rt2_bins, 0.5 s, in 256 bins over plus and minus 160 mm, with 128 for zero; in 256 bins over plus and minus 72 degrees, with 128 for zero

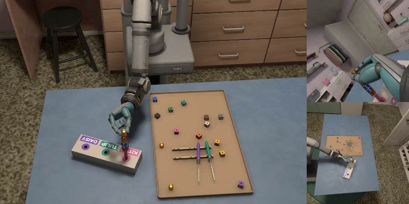R 651 -117 1013, 97 25 -3, 25 -97 0, 0, tips 12 32 103, 13 53 105, 6 38 53. Base. Camera 1356 -87 1852, -70 6 -71, 8 100 0

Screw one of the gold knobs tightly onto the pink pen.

0 127 129 128 128 128 118 255 128 128 128 128 128 128 128 128 128 128 128 128
